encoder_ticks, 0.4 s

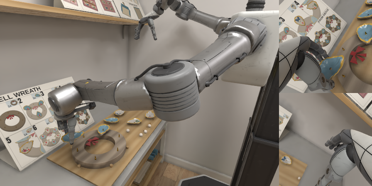R joints 103 42 -64 101 -106 95 -101, 563 16 1311, 0 0 -100, 100 0 0, 104, tips 9 -10 133, 25 112 135, 7 113 135, -11 113 131. L joints 22 72 -33 87 88 -44 -22, 613 551 931, 0 1 -100, -88 47 1, 57, tips 12 -13 134, 26 -86 136, 7 -86 135, -12 -47 60. Torso joints 845. Base. Camera 101 905 1336, 45 -82 -35, -87 -49 3
3217,2527,1315,3199,844,3125,903,104,9,-10,133,25,112,135,7,113,135,-11,113,131,2298,2871,1675,3036,3049,1553,1793,57,12,-13,134,26,-86,136,7,-86,135,-12,-47,60,845,0,0,2048

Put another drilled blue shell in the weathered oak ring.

3217,2527,1315,3199,844,3125,903,104,9,-10,133,25,112,135,7,113,135,-11,113,131,2279,2868,1675,3044,3042,1570,1794,42,11,-23,134,25,-83,135,7,-81,134,-11,-46,60,845,0,0,2048
